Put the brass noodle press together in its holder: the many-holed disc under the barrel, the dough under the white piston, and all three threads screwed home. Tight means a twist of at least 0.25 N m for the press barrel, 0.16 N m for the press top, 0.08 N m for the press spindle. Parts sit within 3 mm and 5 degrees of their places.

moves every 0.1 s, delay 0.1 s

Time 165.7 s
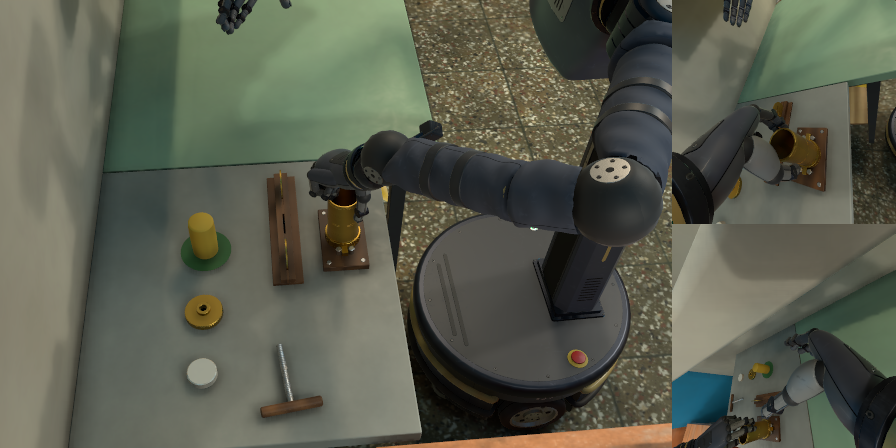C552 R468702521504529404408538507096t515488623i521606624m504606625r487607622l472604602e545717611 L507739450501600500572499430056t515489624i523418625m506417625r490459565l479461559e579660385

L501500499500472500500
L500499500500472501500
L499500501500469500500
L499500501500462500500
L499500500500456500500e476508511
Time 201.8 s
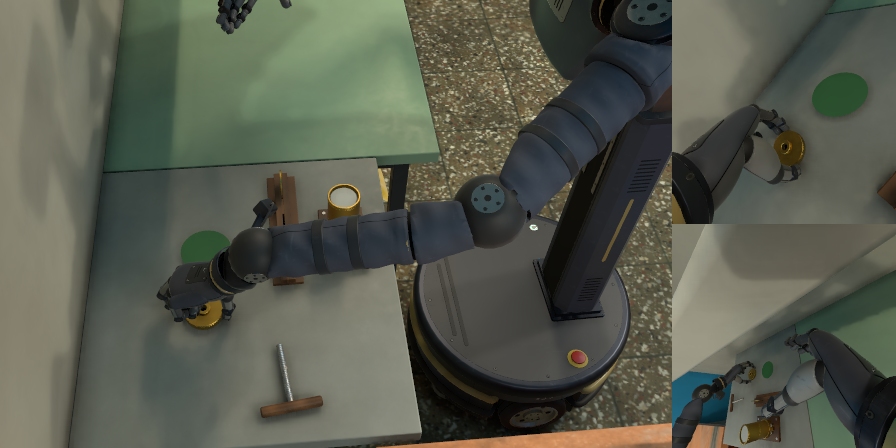C552 R468702521504529404408538507096t515488623i521606624m504606625r487607622l472604602e545717611 L453761413500600500597500477057t515490625i524420626m506417625r490460566l479461560e552694409

Lm500505500
Lm500505500
Lt500497500i500502500m500501500
Lt500488499i499506499m500505499r500500498l500500498
Lt501479498i499510499m500509498r500500497l501500497
Lt501478497i499511498m500511497r500500497
Lt501477497i499513498m500512497r500500497l501499497
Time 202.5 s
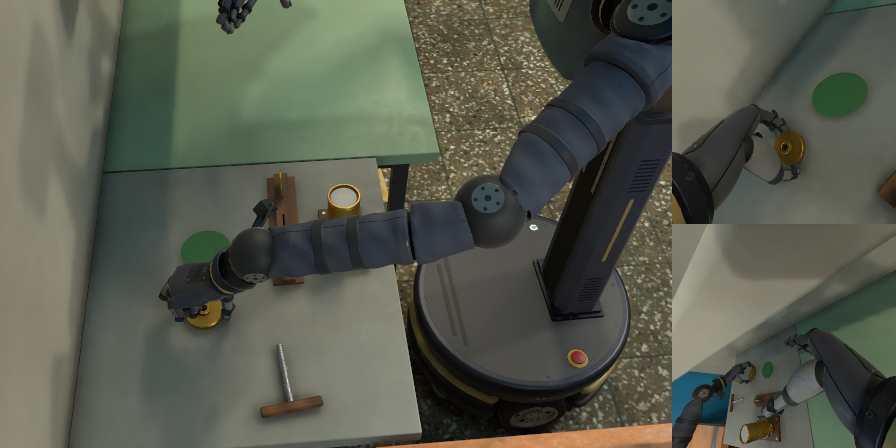C552 R468701521504529404408538507096t515488623i521606624m504606625r487607622l472604602e545717611 L453761413500600500597500477052t515489624i524421625m506421625r490460564l479461558e552694409

Lm500513497r500500497
Lr500500497l500500498
Lr500500497l500500498
L501501499
L501500499r500499497l500499498
L501498499
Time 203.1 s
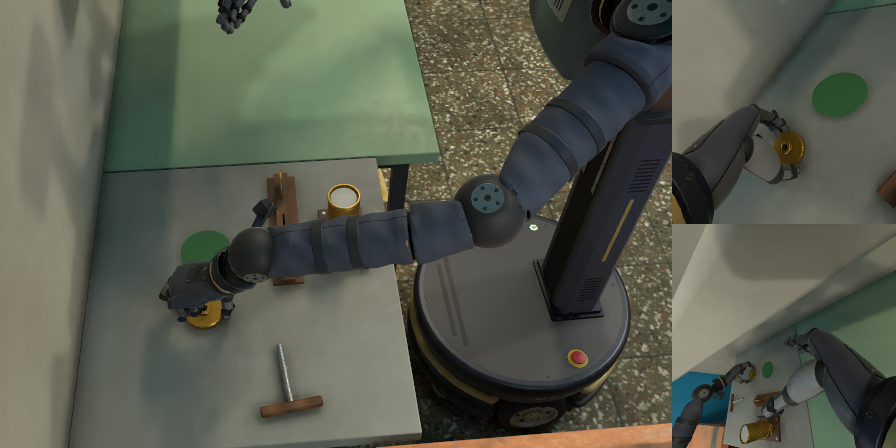C552 R468702521504529404408538507096t515488623i521606624m504606625r487607622l472604602e545717611 L453761413500600500597500477052t515489624i524422625m507422625r490460559l479460554e552694409

L501494500
L502488501500498500500m499511497r499499499l500499498
L507478505500494500500
L515471511500490500500
L524468516500485500500t502477496r500498499
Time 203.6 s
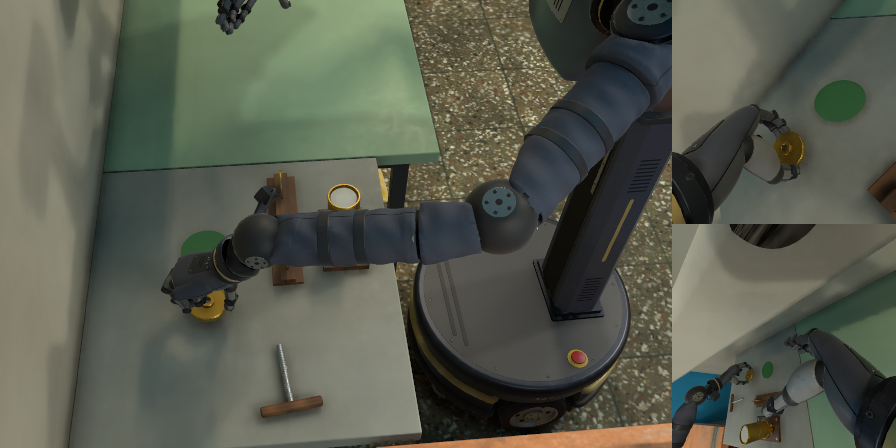C552 R468702521505529404408538507096t515488623i521606624m504606625r487607622l472604602e545717611 L456753416501600499599499486051t515489625i524423625m506422625r490459557l478458551e557689402

L530468520500481500500
L534469524501477500500
L537471526501475499500
L538473527500474499500
L539475528500473499500
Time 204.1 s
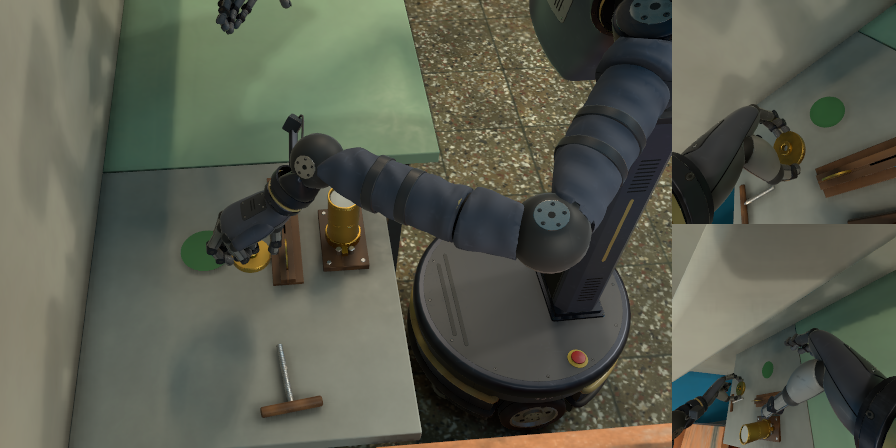C552 R468702521505529404408538507096t515488623i521606624m504606625r487607622l472604602e545717611 L473738427500600500597500524051t515489624i524423625m506422625r490457556l478458551e567684393

L540478528500473499500
L541481529500472499500
L542485529500471499500
L542490529500472498500e480507516
L536497526500476498500e479502516
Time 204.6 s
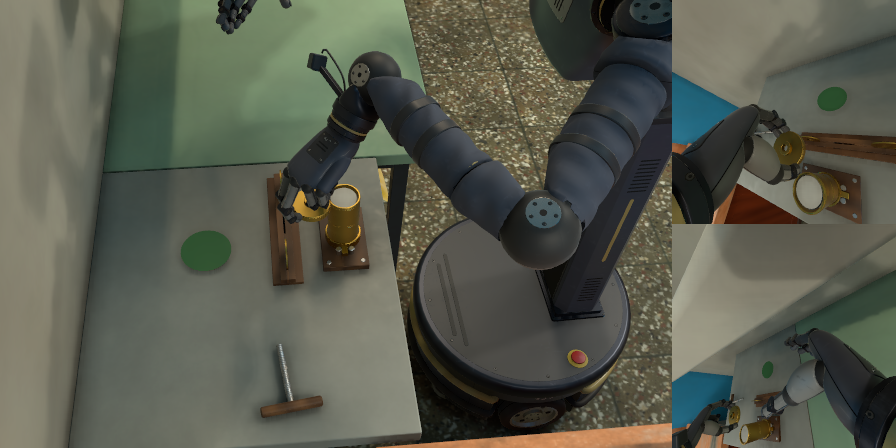C552 R468701521504529404408538507096t515488623i521606624m504606625r487607622l472604602e545717611 L498727444499600500568500573051t515489624i524423625m506422625r490457556l478458551e562685396

L528503521500481498500e481496513
L517505513500488498500e487495508
L508506506500494498500e493496504
L503505502
hold
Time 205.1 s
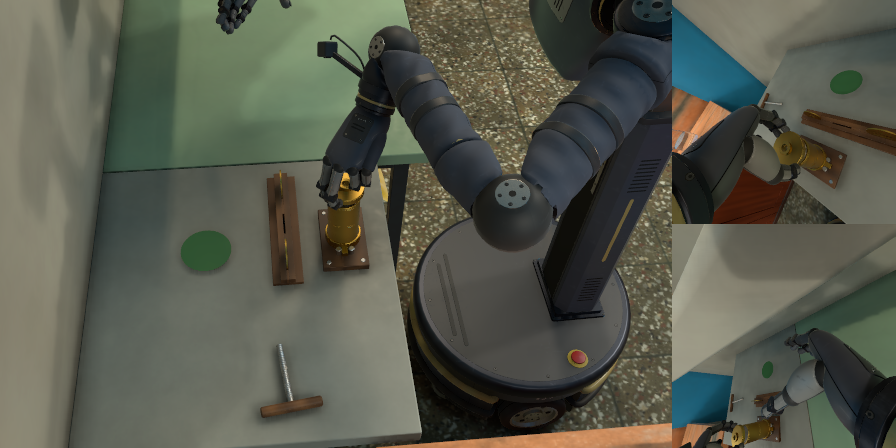C552 R468702521504529404408538507096t515488623i521606624m504606625r487607622l472604602e545717611 L507729450500600500552500586051t515489624i524423625m506422625r490457556l478458551e557684400

hold
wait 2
L500501501
L500503501e499495499
L499505500501500500500e499493499
L499504499e500494498
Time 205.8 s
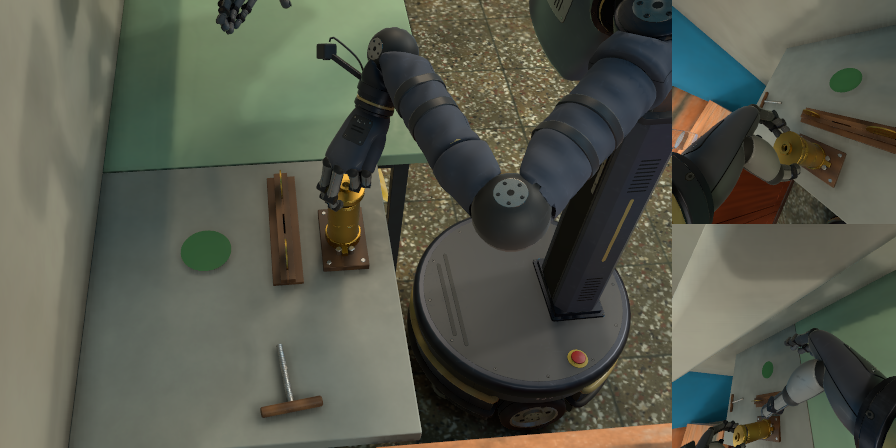C552 R468702521504529404408538507096t515488623i521606624m504606625r487607622l472604602e545717611 L507730450501600501552499586051t515489624i524423625m506422625r490457556l478458551e556683400

L500503500e499494499
L500501500500501500500e499492499
L500501501500508500500e502489496
L500501501500516500500
L500500500500527499500
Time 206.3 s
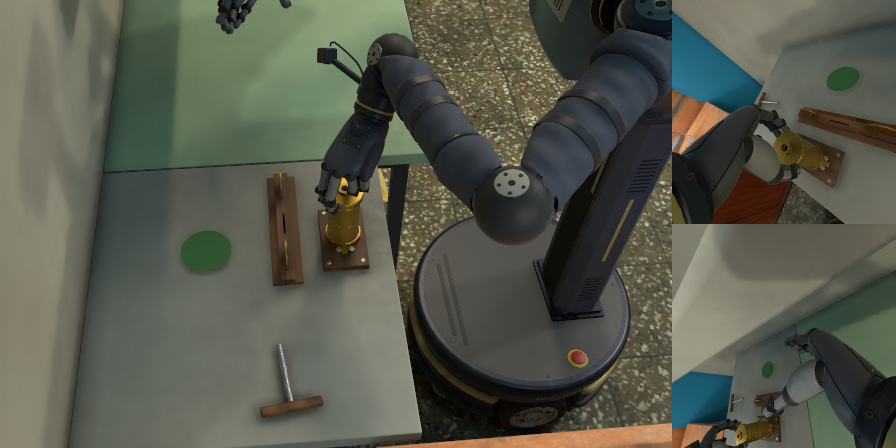C552 R468702521504529404408538507096t515488623i521606624m504606625r487607622l472604602e545717611 L506732450501600501556498583051t515489624i524423625m506422625r490457556l478458551e556679399

L500500501501537500500
L501500501501545500500
L501501501500549500500
L501501502500550501500
L502501501501550500500
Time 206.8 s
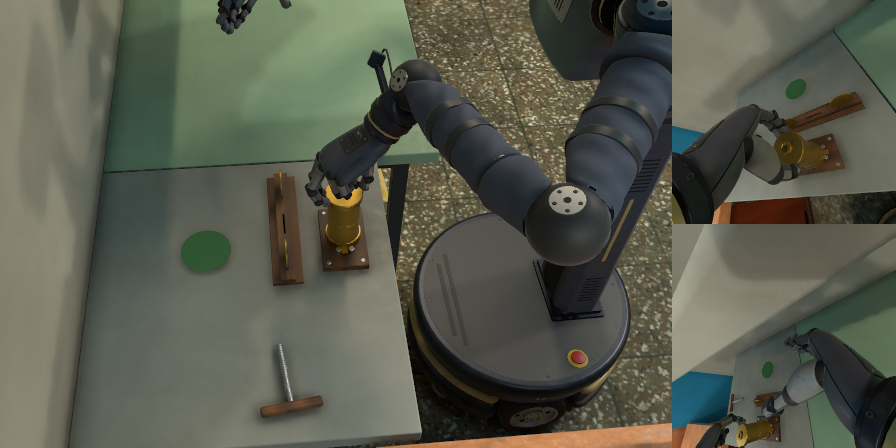C552 R468701521504529404408538507096t515488623i521606624m504606625r487607622l472604602e545717611 L506733451503600499599497516051t516489624i524423625m506422625r490457556l478458551e575674386

L502501501501546500500e523485489
L502501501501542500500t500477497m501511498e510476494
L502501501501539500500e502479498
L501501500501535500500
L501501500501534500500
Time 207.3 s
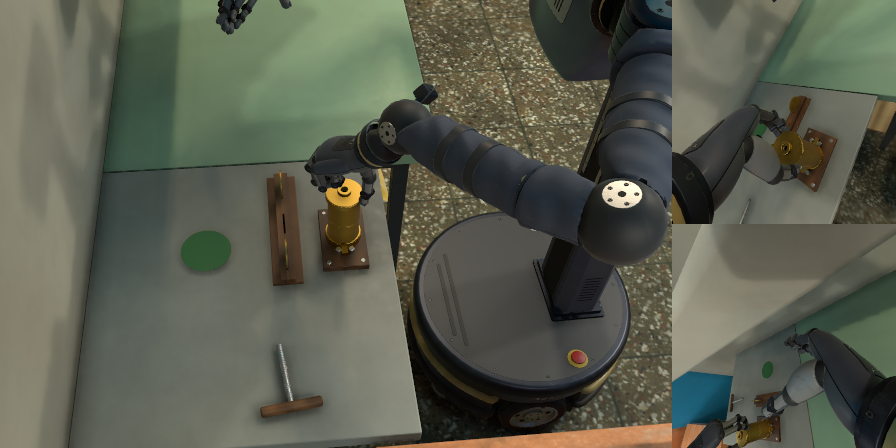C552 R468702521504529404408538507096t515488623i521606624m504606625r487607622l472604602e545717611 L507733451502600498583497444051t514488624i524423625m507422625r490457556l478458551e581666384

L501501500500535500500
L501501500500538500500
L501501500501541500500
L502501500501545500500e475506512
L502501500500549500500
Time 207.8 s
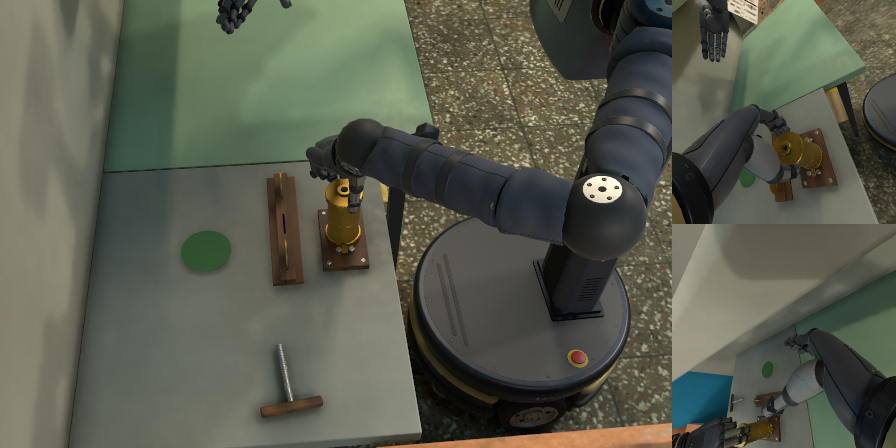C552 R468702521504529404408538507096t515488623i521606624m504606625r487607622l472604602e545717611 L507733451500600498527498404051t514489624i524423625m507422625r490457556l478458551e575668386

L501501500500551500500
L501501499500551499500t503477496m499511497e463503525
L501501499500551499500
L501501499499551500500e466499528
L501501499499551500500
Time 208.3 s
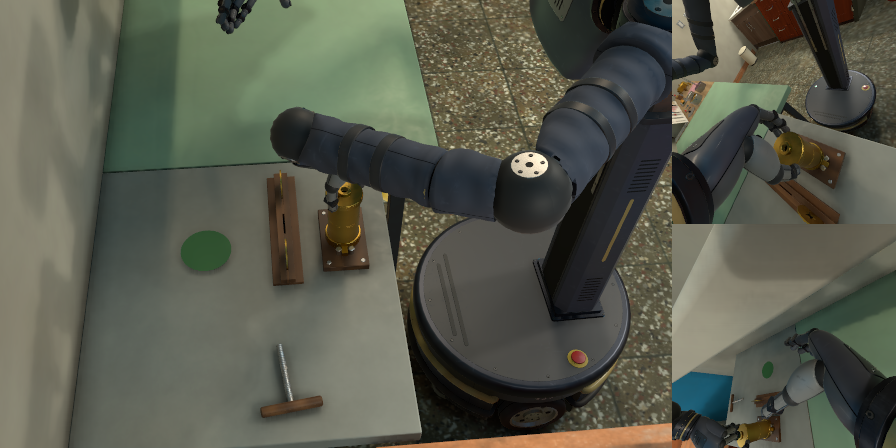C552 R468701521504529404408538507096t515488623i521606624m504606625r487607622l472604602e545717611 L508733451498600499437498422051t515489624i524423625m506422625r490457556l478458551e557670398

L501500499499548500500
L501500499499531499500e485497516
L501500500499512499500
hold
hold
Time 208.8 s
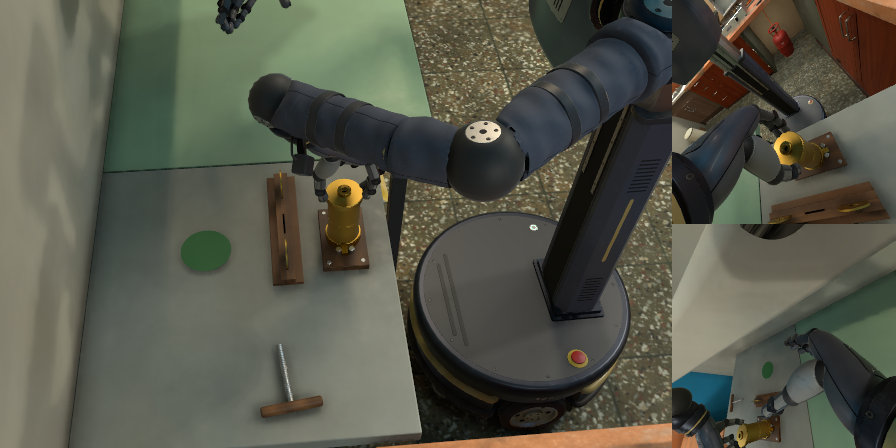C552 R468702521504529404408538507096t515488623i521606624m504606625r487607622l472604602e545717611 L508733451498600500403498478051t516489624i524423625m506423625r490457556l478458551e547668407

hold
Lt499481498i499508499m500507499
L501501500500499500500t500493500i500503500m500503500
L501501500500498500500t500501500i500499500m500499500
L501501500499494500500t500502500i500498500m500498500
L500501501499475500500t500502500i500497500m500497500
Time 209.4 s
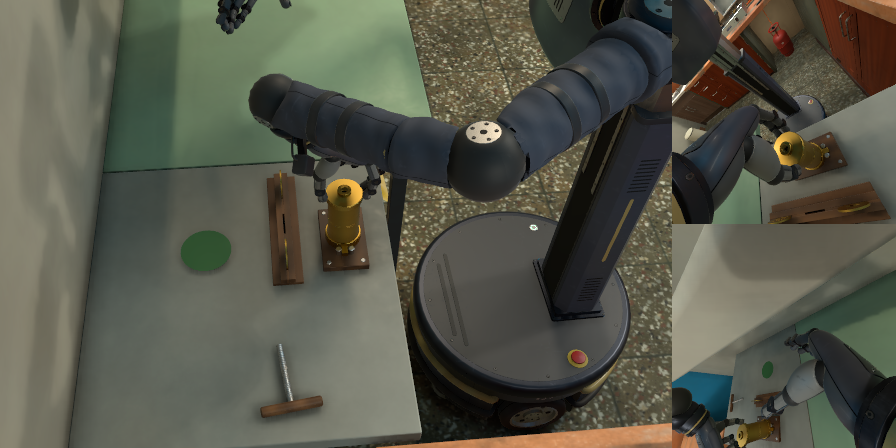C552 R468702521504529404408538507096t515488623i521606624m504606625r487607622l472604602e545717611 L508733451498600501403498477053t516491624i524423625m506423625r490457556l478458551e547669407

L500501501499454501500t501503500i500496500m500496500e521502478
L501500500500445501500t500503500i500493500m500493500r500501502l500501501
L501499501500443501500t499501500r500502506l501502505e537500469
L500500501500442501500t499498500r500501504l500501504
L500500502500443501500r500503504l500501503e542494472
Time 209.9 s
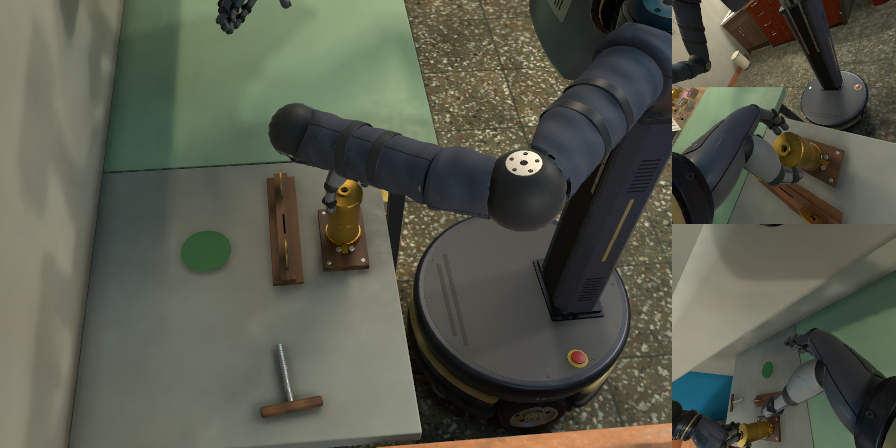C552 R468701521504529404408538507096t515488623i521606624m504606625r487607622l472604602e545717611 L508734451498600497459496409065t516495624i524415625m506415625r490459560l478460554e563669393

L499500501500447502500r500502504l501502503
L499499501501452502500l501502503e531488483
L499499501501457502500
L499499500501463502500r500499502l500500501
L499499500501467502500l500499501
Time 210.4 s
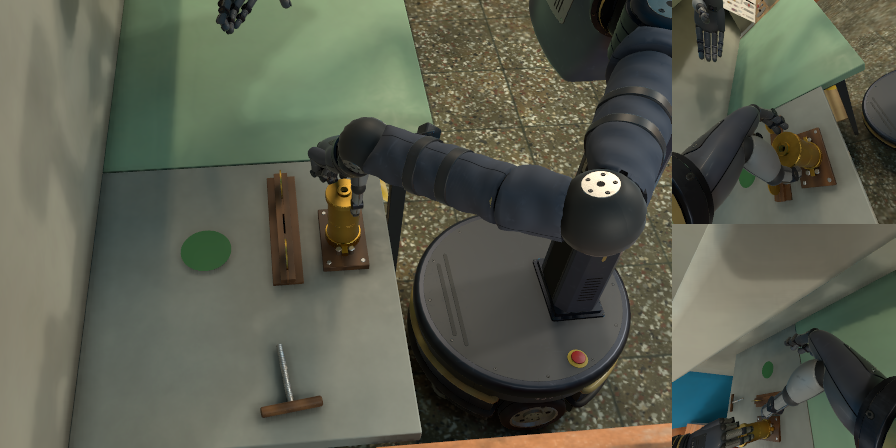C552 R468701521504529404408538507096t515488623i521606624m504606625r487607622l472604602e544717611 L507734452500600496548496412064t515493624i524415625m506414625r490461564l479462558e578664385

L500499500500468501500e508493497
L500500500500468500500l500499501
L499500500501467500500
L499500500501466501500
L499499499500464501500e490504503
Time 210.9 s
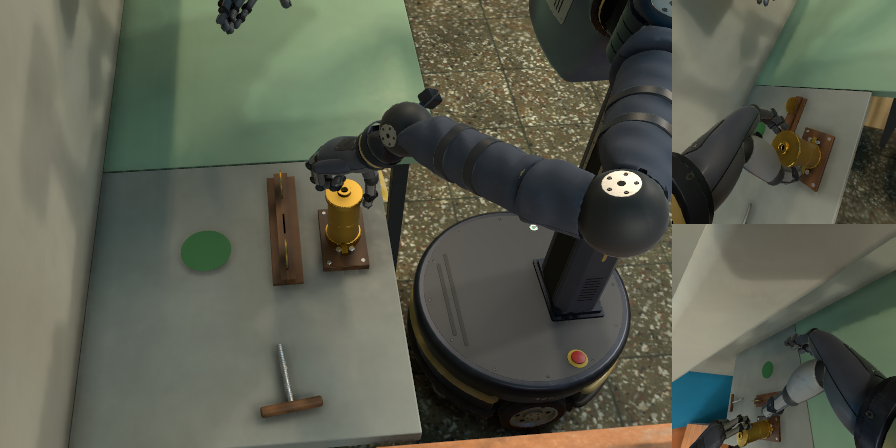C552 R468702521504529404408538507096t515488623i521606624m504606625r487607622l472604602e544717611 L507734452501600497590498456064t515493624i524415625m506414625r490460566l478461559e580664384

L499499499500459501500
L499500500500454501500
L499501500500449501500e462507519
L499500499500445501500
L500500498500443501500e455508531
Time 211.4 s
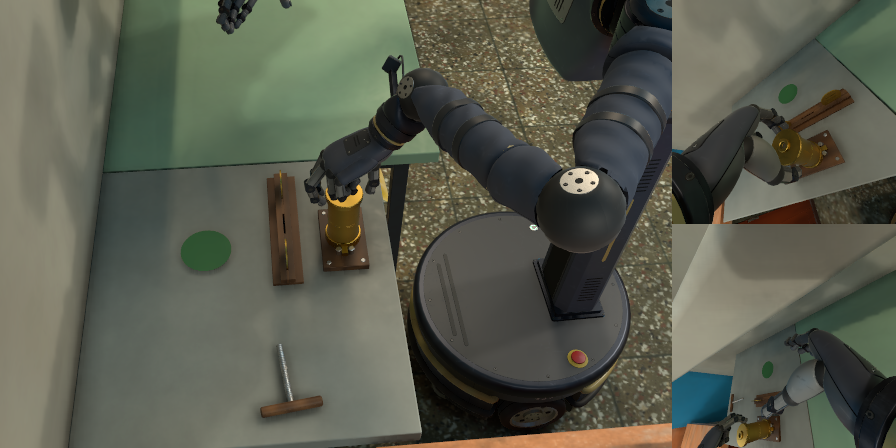C552 R468701521504529404408538507096t515488623i521606624m504606625r487607622l472604602e545717611 L507734451501600499595499530064t515493624i524415625m506414625r490460566l478461559e568667389

L501500499500447500500
L501500500499467500500
hold
hold
L501500500500500499500
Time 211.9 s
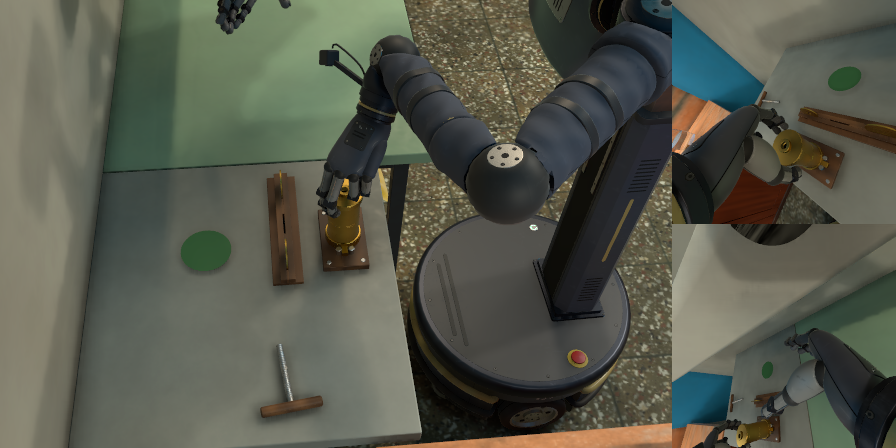C552 R468702521504529404408538507096t515488623i521606624m504606625r487607622l472604602e545717611 L507734451499600500552501586064t515493624i524415625m506414625r490460566l478461559e553671401

hold
Lt500495500i500504500m500504500
Lt500494500i500505500m500505500
L500500499500501500500i500505500m500505500
L500500499500502500500t499495500i500505500m500505500
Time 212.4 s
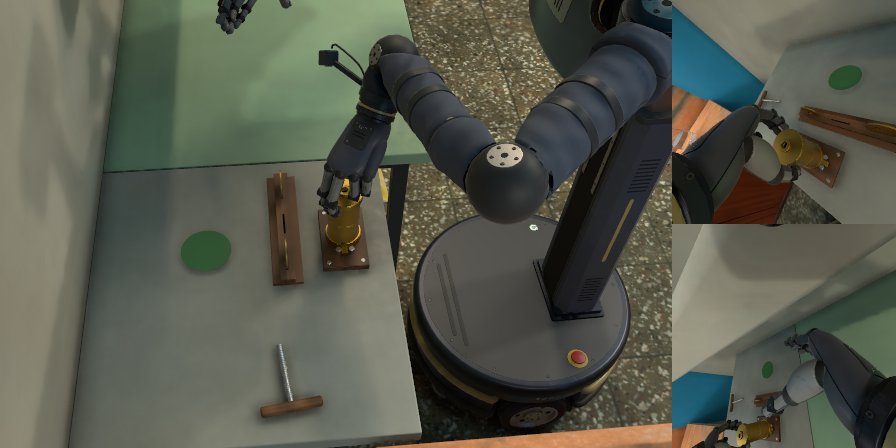C552 R468702521504529404408538507096t515488623i521606624m504606625r487607622l472604602e545717611 L507734451500600500552500586056t516489624i524418625m506418625r490460566l478461559e553671401

Lt499500500i500499500m500505500
L500500500500501500500t500496500i500502500m500501500
L500500500500505500500t500488499i499506500m500504499r500500498l501500499
L500500500500525500500t501479497i499510499m500508498r500500497l501500497
L500500500501546500500t501477497i499511499m500510498e535489472
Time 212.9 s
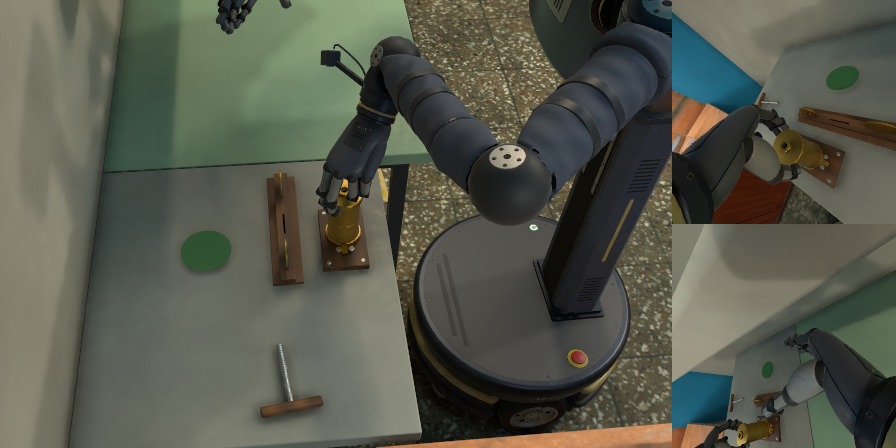C552 R468702521504529404408538507096t515488623i521606624m504606625r487607622l472604602e545717611 L507734451500600499560500580053t515488624i524420626m506420625r490460565l479461559e557670398

L501500500501555500500t502477496i499512498m500512497r500500497l501500497
L501500500500556500500r500500497
L501500500500551500500l500500498e541490478
L501500500501545500500r500500497l500500498
Re500501500 L501500501501541500500e522489491
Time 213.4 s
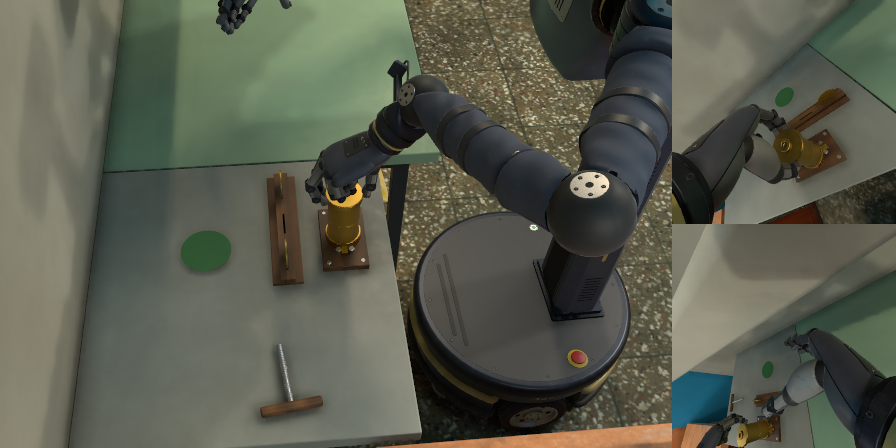C552 R468702521504529404408538507096t515488623i521606624m504606625r487607622l472604602e545717611 L507734450500600499600500502051t516486624i524420625m506420625r490460561l479461555e575666386

L501500500501536500500t500478496r500499497l500499498
L501500500501532500500
L501500500501530500500
L500500500501530499500r499499499l500499499
L500500500500531500500
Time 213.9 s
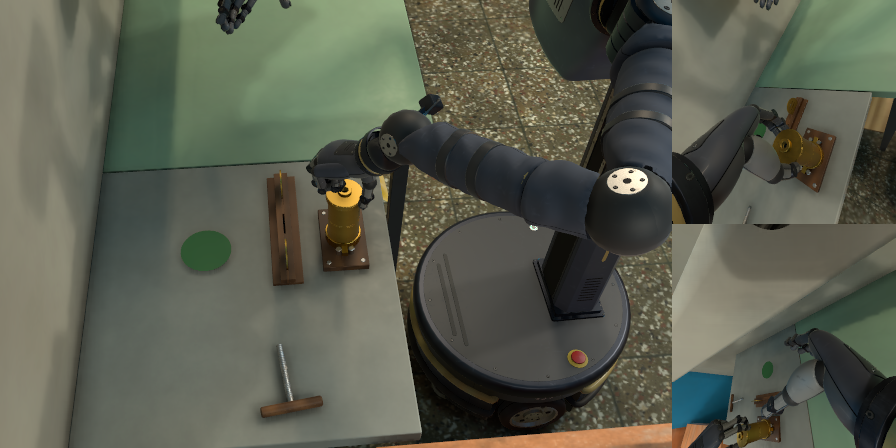C552 R468702521504529404408538507096t515488623i521606624m504606625r487607622l472604602e545717611 L507734451500600500579500439051t515486624i524420625m505420625r490459557l479460552e581661383

L501500500500531500500e490500504
L501499500500532500500r500499499l500499499
L500499500500537500500
L501500500500544500500
L501500501500549500500e466507518
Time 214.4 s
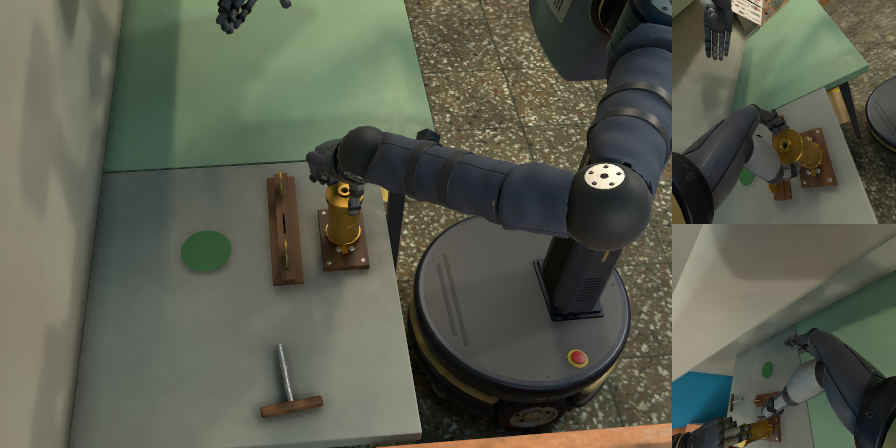C552 R468702521504529404408538507096t515488623i521606624m504606625r487607622l472604602e545717611 L507734450500600500520500402051t515486624i524420625m505420625r490458556l478458551e572664388

L500500501500554500500
L500500500500556500500e456502530
L501499500500557500500
L501499500499557500500e462499534
L501499500499557500500
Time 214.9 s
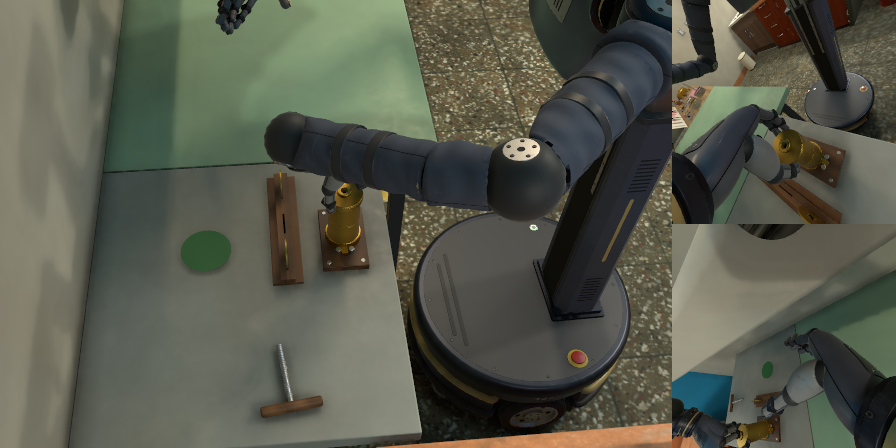C552 R468702521504529404408538507096t515488623i521606624m504606625r487607622l472604602e545717611 L507734451500600501426500433052t515487624i524420625m505421625r490458556l478458551e550666403

L501499500499544500500
L501499500499521499500
L501499499499505500500
hold
hold
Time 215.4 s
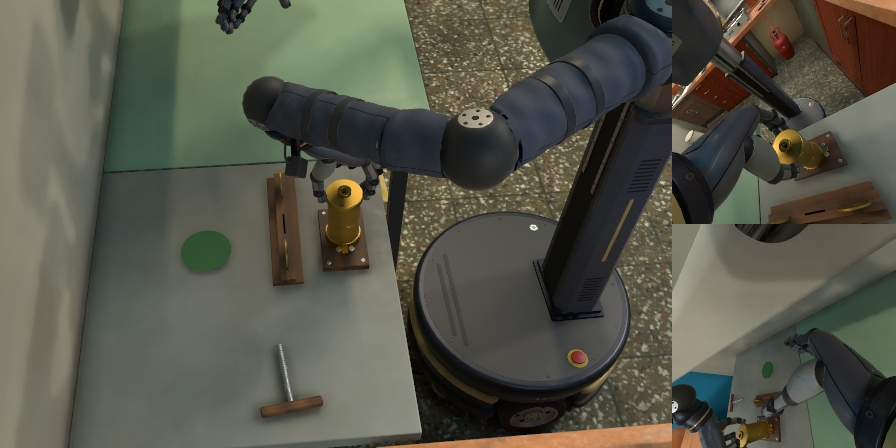C552 R468702521504529404408538507096t515488623i521606624m504606625r487607622l472604602e545717611 L507734451500600500402500478052t515487624i524420625m506421625r490458556l478458551e545666409

Lt500488499i500506500m500505499
L500499500500499500500t501500500i500501500m500501500
L501499500500498500500t500501500i500498500m500499500
L501499500500494500500t500502500i500497500m500497500e501497498
L500500500500475500500t500503500i500496500m500496500
L500500500500455500500t500504500i500496500m500495500r500501502l500501501e523501475
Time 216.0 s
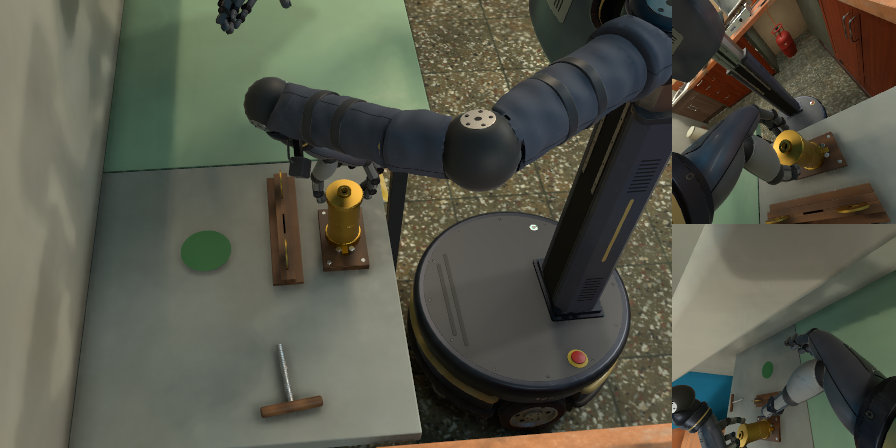C552 R468702521504529404408538507096t515488623i521606624m504606625r487607622l472604602e545717611 L507734451500600500404500473056t515490624i524418625m506419625r490458556l478458551e545665409

L501500499500445500500t500503500r500503503l501502505
L501500498500443500500t500501500m501498500r500501506l500501503e538498466
L501500499501442500500r500501504l501501506
L500499500501443501500r500500503
Re501500500 L500499501500446501500r500500502l501501504e540492476
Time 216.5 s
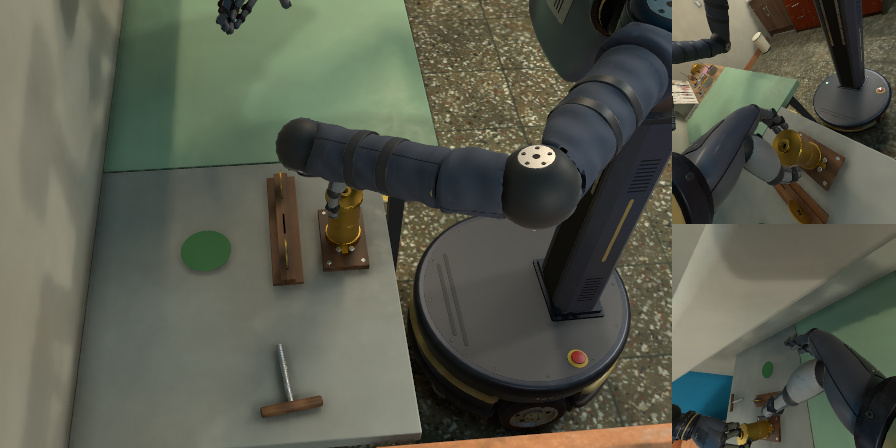C552 R468702521505529404408538507096t515488623i521606624m504606625r487607622l472604602e544717611 L507734450501600500480500402064t515493624i524415625m506414625r490460562l478460556e567665390

L500499501500449501500r500500502
L500499501501456501500r500500502e525485489
L501500500501465501500r500500502
L500500500500470500500r500500502
L500500501500471500500e508499497
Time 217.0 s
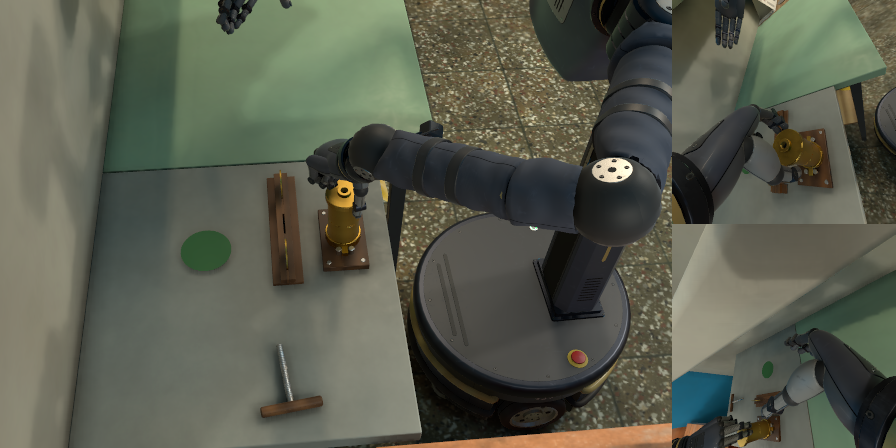C552 R468702521504529404408538507096t515488623i521606624m504606625r487607622l472604602e545717611 L507734450500600500558500419063t515493624i524415625m506414625r490460565l479461559e579658385

L500500501500471500500
L501500500500470500500
L500499500500470501500
L500499500500470501500
L499500500500465500500
